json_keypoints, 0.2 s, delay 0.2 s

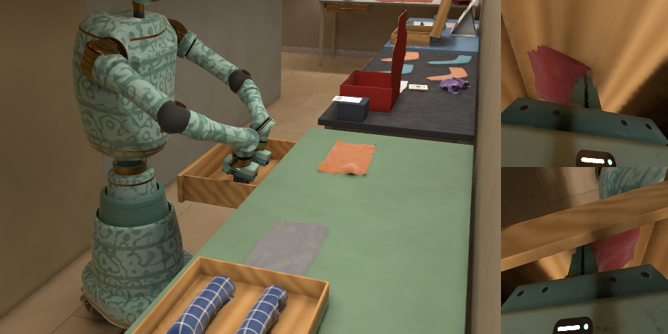R 448 -61 708, -21 17 -96, -98 1 22, 3. L 450 39 708, -22 -16 -96, 97 -4 -22, 3. Base. Camera 1065 -1717 1512, -30 88 -38, 95 32 0
{"right": {"points": [474.1, -81.2, 823.4, 459.5, -61.5, 705.4, 437.4, -61.2, 710.4]}, "left": {"points": [476.9, 57.8, 823.9, 461.1, 38.2, 706.0, 438.7, 39.2, 711.0]}, "base": [0.0, 0.0, 0.000]}

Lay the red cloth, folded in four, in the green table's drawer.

{"right": {"points": [474.5, -81.6, 823.0, 461.0, -62.1, 704.9, 439.8, -61.8, 709.3]}, "left": {"points": [477.6, 57.4, 823.6, 463.2, 38.2, 705.4, 440.8, 39.1, 710.2]}}
